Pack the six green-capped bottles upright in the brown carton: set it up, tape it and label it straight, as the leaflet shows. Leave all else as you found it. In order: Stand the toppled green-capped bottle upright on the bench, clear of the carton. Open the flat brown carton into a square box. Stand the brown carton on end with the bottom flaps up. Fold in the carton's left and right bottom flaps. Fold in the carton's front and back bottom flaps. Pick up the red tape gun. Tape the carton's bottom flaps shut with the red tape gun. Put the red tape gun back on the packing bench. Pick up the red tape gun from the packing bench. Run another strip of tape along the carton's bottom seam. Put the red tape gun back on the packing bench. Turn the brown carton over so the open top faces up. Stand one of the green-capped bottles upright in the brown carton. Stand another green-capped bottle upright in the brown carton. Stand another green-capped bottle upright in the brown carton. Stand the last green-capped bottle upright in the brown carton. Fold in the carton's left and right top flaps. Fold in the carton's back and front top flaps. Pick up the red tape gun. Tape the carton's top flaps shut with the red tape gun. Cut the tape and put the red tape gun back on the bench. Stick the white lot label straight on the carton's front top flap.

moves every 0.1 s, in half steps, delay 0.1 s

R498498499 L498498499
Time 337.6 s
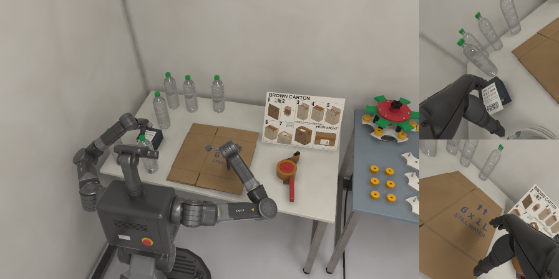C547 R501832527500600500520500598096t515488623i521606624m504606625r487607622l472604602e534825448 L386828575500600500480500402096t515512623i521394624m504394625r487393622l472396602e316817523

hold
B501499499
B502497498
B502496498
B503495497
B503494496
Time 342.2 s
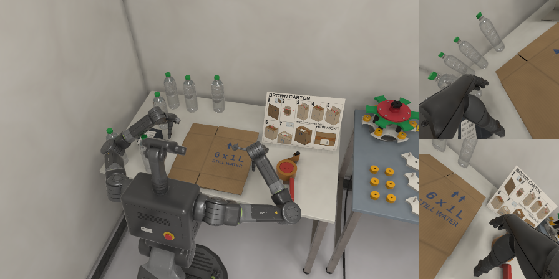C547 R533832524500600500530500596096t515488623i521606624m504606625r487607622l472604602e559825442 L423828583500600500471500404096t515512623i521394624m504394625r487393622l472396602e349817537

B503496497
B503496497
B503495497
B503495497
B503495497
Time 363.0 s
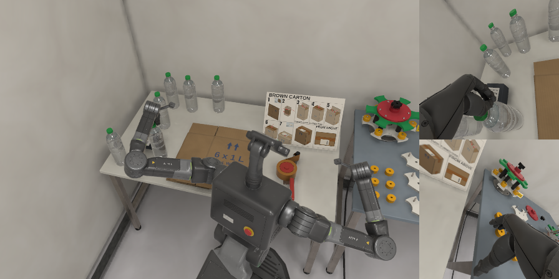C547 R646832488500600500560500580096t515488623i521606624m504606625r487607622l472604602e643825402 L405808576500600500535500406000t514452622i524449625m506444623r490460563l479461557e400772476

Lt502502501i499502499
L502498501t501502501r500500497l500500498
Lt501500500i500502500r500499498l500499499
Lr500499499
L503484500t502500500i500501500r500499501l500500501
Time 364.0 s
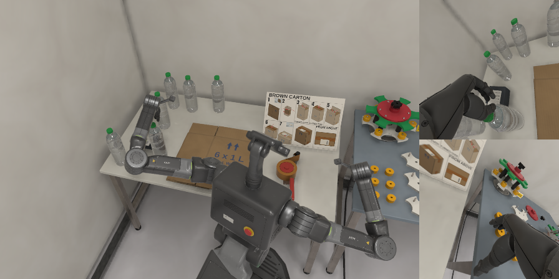C547 R646832488500600500560500580096t515488623i521606624m504606625r487607622l472604602e643825402 L406798576500600500535500406009t515465624i525441626m507440625r490461564l478460557e401769478

L482454485504500501500t500514500i499486499m500487500e494518498
L474454481504500501500t500517500i500483500m500483500r500499501l500501501e495518493
L473454480504500501500t500517500i500484500m500483500r500499501e495516493
L474454478506500502500i500489500e494518498
L482468485l501500501e496516502
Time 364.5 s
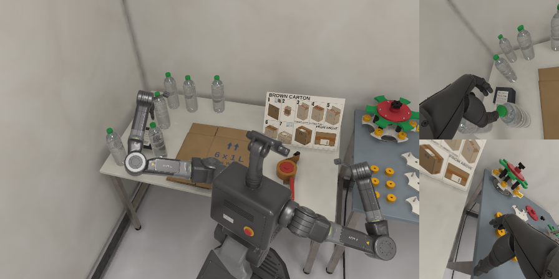C547 R646832488500600500560500580096t515488623i521606624m504606625r487607622l472604602e643825402 L401786571499600504535504406049t515485625i524421625m507421626r490460566l478461559e399773477

L492486494e497508503
hold
hold
hold
hold
hold
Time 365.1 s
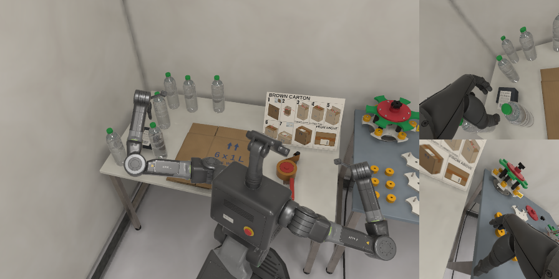C547 R646832488500600500560500580096t515488623i521606624m504606625r487607622l472604602e643825402 L399783570498600505535505407056t515488624i524418625m507417625r490460566l479461560e399775478

L504500501
hold
L503500503
hold
hold
L501544498
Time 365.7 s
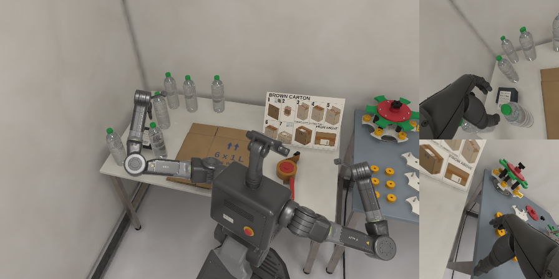C547 R646832488500600500560500580096t515488623i521606624m504606625r487607622l472604602e643825402 L399784570498600505535505407056t515488624i524418625m507417625r490460566l479461560e399775478

L503586497
L503594497
L501578498500498500500
L501562498
L503548500
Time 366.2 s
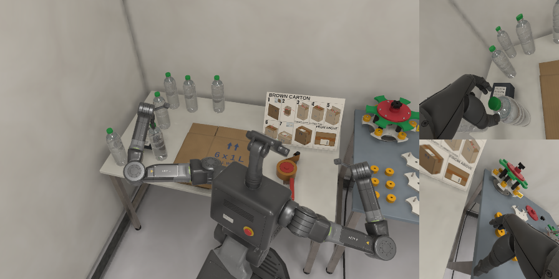C547 R646832488500600500560500580096t515488623i521606624m504606625r487607622l472604602e643825402 L399803570498600505536505407056t515488624i524418625m507417625r490460566l479461560e398783472

L503524500
L503506500
hold
Lt500496500i500503500m500503500
Lt500493500i500505500m500505500
Li500505500m500505500
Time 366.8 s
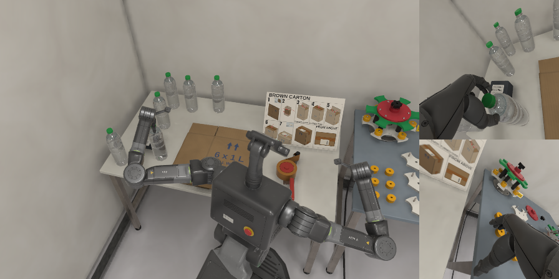C547 R646832488500600500560500580096t515488623i521606624m504606625r487607622l472604602e643825402 L399808570498600505536505407053t515487624i524419625m507418625r490460566l479461560e397785471

Lt500495500i500505500m500505500
Lt500496500i500505500m500505500
Lt500496500i500505500m500505500
Lt500496500i500505500m500505500
Lt500496500i500505500m500505500
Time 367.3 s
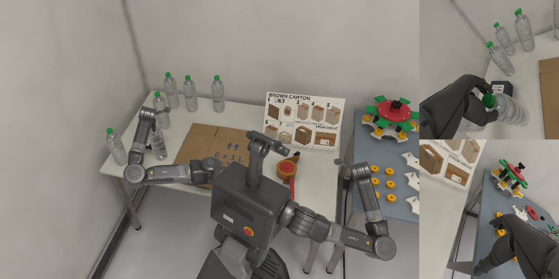C547 R646832488500600500560500580096t515488623i521606624m504606625r487607622l472604602e643825402 L399808570498600505536505407037t515479625i524427625m507427625r490460566l479461560e397785471

Lt500496500i500505500m500505500
Lt500496500i500505500m500505500
Lt500495500i500505500m500505500
Lt500499500i500505500m500505500
Li500505500m500505500
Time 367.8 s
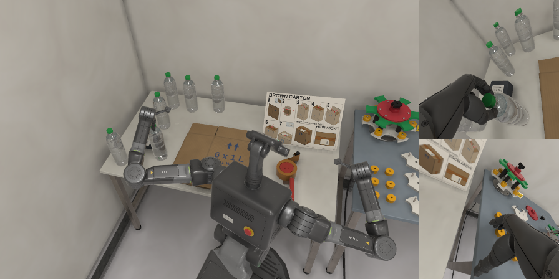C547 R646832488500600500560500580096t515488623i521606624m504606625r487607622l472604602e643825402 L399808570498600505536505407025t515475625i524435625m507434625r490460566l479461560e397785471

Lt500501500i500505500m500505500
Li500505500m500505500
Li500501500m500505500
Lt500496499i500502499m500501499
Lt501488497i499505498m499504497r500500499l500500499
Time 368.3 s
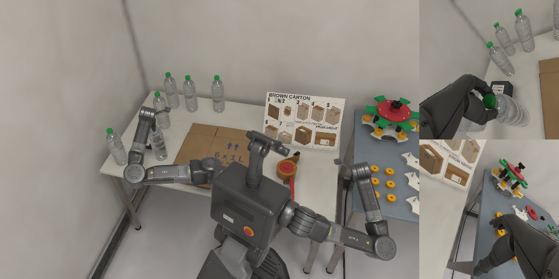C547 R646832488500600500560500580096t515488623i521606624m504606625r487607622l472604602e643825402 L399808570498600505536505407023t515477625i524439626m507440626r490460566l479461560e397785471

Lt501489498m499504498r500500497l500500498
Lt501490498m500505498l500500497
Lt501490498i499507498m500506498r500500497
Lt501489498r500500497l500500498
Lt501487497i498508497m500507497l500499498
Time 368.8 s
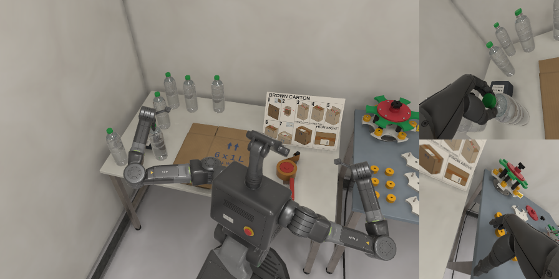C547 R646832488500600500560500580096t515488623i521606624m504606625r487607622l472604602e643825402 L399808570498600505536505407020t515474624i524439626m506439625r490460563l479461557e397785471

hold
L503492500t501485496i498509497m500508497r500499498l500499498
L507482501
L519474505500502500500t502483496i498510497m499508497r500499498l500499498
L531468510t502482495i498511497r500499498l500499498
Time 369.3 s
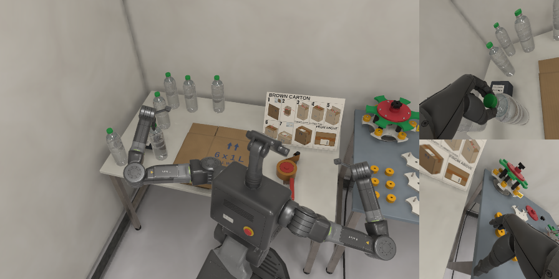C547 R646832488500600500560500580096t515488623i521606624m504606625r487607622l472604602e643825402 L400807570498600504536505407018t514474624i524438625m507442625r490459560l478459554e398784471

L542464515502504501500t503481494i498512496
L553458521502506501500t503480494i498513495m500506497r499499498
L566460530500506500500t503479494i498514495m500507497l500500499
L576466538500506500500
L586476547500508500500e503490571
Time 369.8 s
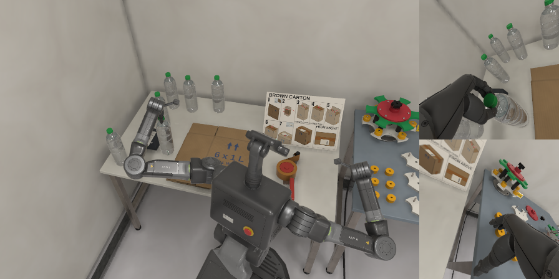C547 R646832488500600500560500580096t515488623i521606624m504606625r487607622l472604602e643825402 L413799576498600505532505405017t514473624i525439626m506442624r490458557l478458552e398780479

L592484552500510500500e507496582
L596490557500510500500r500499499l501500499e512498591
L593492560500510500500
L592492562500510500500
L592492562501510498500
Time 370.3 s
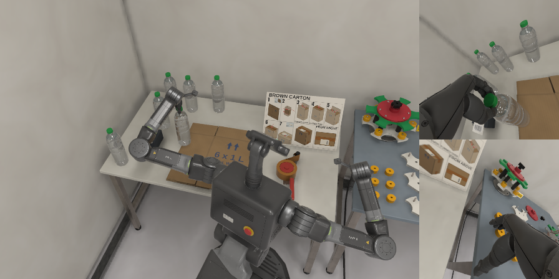C547 R646832488500600500560500580096t515488623i521606624m504606625r487607622l472604602e643825402 L436798592498600504523505403017t514473624i525438626m506443625r490457556l478458551e400778501

L592490562501510498500
L591490563503510500500e556566623
L591490563503510500500i496515495m499505498
L589490562501510498500e602598630
L589490559500510500500e613578608
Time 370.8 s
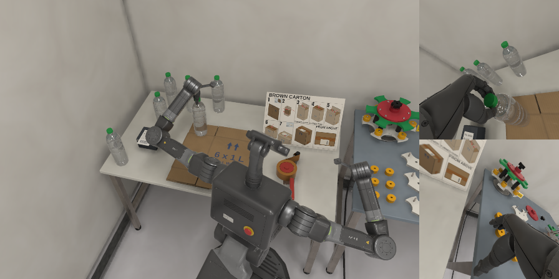C547 R646832488500600500560500580096t515488623i521606624m504606625r487607622l472604602e643825402 L460798610499600505514505401017t514472624i524438626m506443625r490457556l478458551e414792533

L592484559502510501500
L593488557502510501500
L592490559503512500500
L590490560503512500500
L589490559503510500500
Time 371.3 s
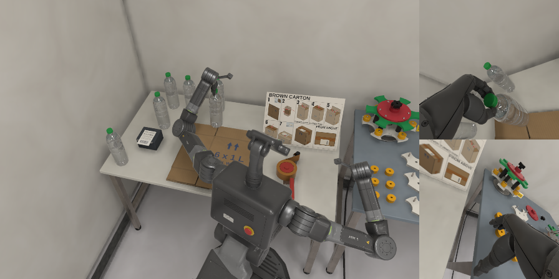C547 R646833488500600500560500580096t515488623i521606624m504606625r487607622l472604602e643825402 L484799627500600504504504400017t514472624i523438626m505443625r490457556l478458551e442803556

L587494555503510500500
L580500551503508500500
L569506542503508500500
L558508536503506500500t504479493i498516493m501504498
L546510529501506498500
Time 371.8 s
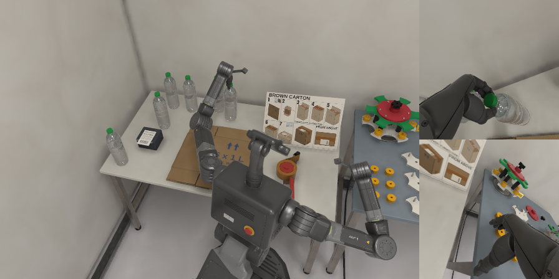C547 R646833488500600500560500580096t515488623i521606624m504606625r487607622l472604602e643825402 L505802641499600504497504400017t514472624i524438626m505443625r490457556l478458551e464800563

L536512520
L522512511503502500500
L513510506503502500500
L504506501
L501500498
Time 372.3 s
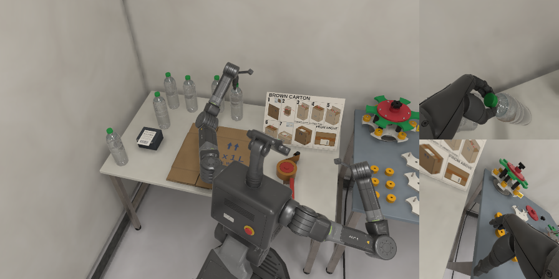C547 R646832488500600500560500580096t515488623i521606624m504606625r487607622l472604602e643825402 L512807647500600505494505400016t515472624i525438625m507443625r490457556l478458551e472800564

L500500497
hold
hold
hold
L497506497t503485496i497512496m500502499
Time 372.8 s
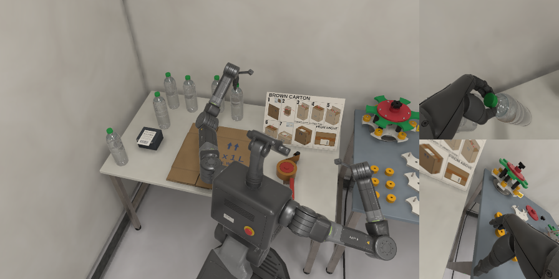C547 R646833488500600500560500580096t515488623i521606624m504606625r487607622l472604602e643825402 L512807646500600505494505400016t515472624i525438625m507443624r490457556l478458551e472801564

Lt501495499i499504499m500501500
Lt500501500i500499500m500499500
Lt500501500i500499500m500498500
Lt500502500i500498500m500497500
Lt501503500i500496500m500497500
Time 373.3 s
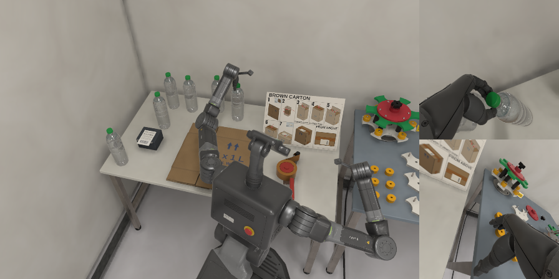C547 R646833488500600500560500580096t515488623i521606624m504606625r487607622l472604602e643825402 L512808646500600505494505400019t514474624i525438625m507442624r490457556l478458551e471801564

Lt501505500i500494500m500492500r500501501l500501501
Lt502510500i500489500m500485501r500502504l501503503
Lt502511500m500486501r500501504l500502505
Lt501507500i499494500r500501507
Lt501500500
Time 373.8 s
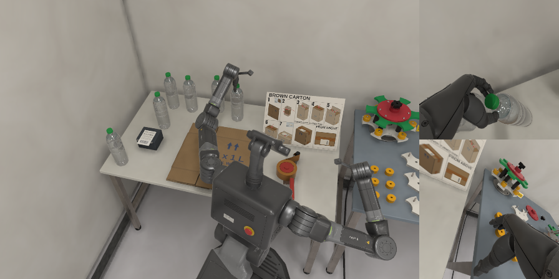C547 R646833488500600500560500580096t515488623i521606624m504606625r487607622l472604602e643825402 L512808646500600505494505400044t515485624i525426625m507427625r490459560l478461555e471801564

Lt500496500r500501505l501500502
L498492499r500500502
L498474499r500500502l501500502
L500454497l500500502
L500438497
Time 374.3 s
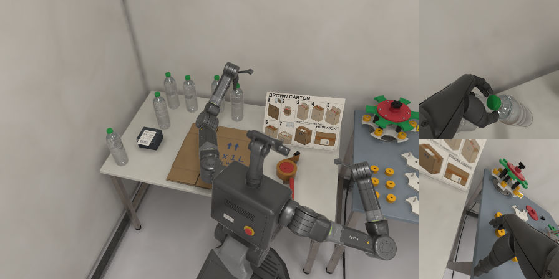C547 R646833488500600500560500580096t515488623i521606624m504606625r487607622l472604602e643825402 L512805646500600505494505400042t515482624i524425625m507425625r490460566l479461558e472800564

L500430497l500500502
L500420497
L500420497
L500446497
hold
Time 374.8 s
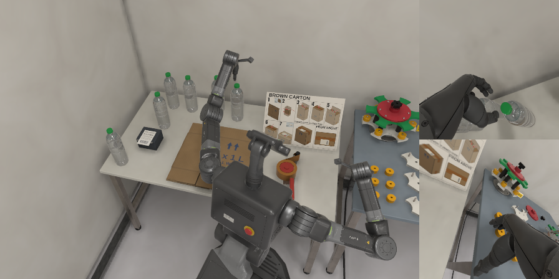C547 R646832488500600500560500580096t515488623i521606624m504606625r487607622l472604602e643825402 L512787646500600505494505400042t515482624i524425625m507425625r490460566l478461560e479787564

hold
hold
hold
L497496497
hold
L495494496
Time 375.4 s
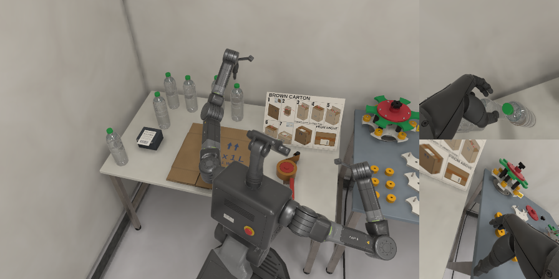C547 R646832488500600500560500580096t515488623i521606624m504606625r487607622l472604602e643825402 L512786646500600505494505400042t515482624i524425625m507425625r490460566l478461560e480785564

L495496496
hold
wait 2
L500496497
R498488499 L498486496501500498500
R497476497e496482502 L497474495e502476494
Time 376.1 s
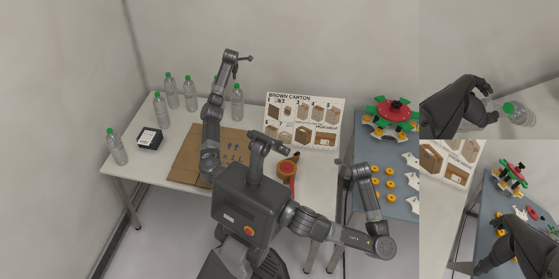C547 R646833488500600500560500580096t515488623i521606624m504606625r487607622l472604602e643825402 L511786646500600505494505400042t515482624i524425625m507425625r490460566l478461560e479785564

R498464496501500498500e491468498 L497460495e507460488
R498454496e490458497 L497450495e511446483
R497450497e493456502 L497450495e517440483
R500444500e493452505 L500444497e518432481
R500450500e493454502 L500450500e515436482
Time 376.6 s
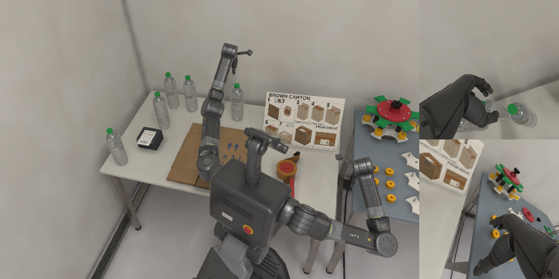C547 R646823488500600500560499580096t515488623i521606624m504606625r487607622l472604602e641816402 L511775645501600506494506400042t515482624i524425625m507425625r490460566l478461560e481773561

R498456499e492460501 L500456500e511442483
R498462499e491462498 L498462499e509448486
R501458498e491460498 L498458499e507444485
R500456497e491458498 L498456499e509440484
R498456499e493458499 L500454497e511436483
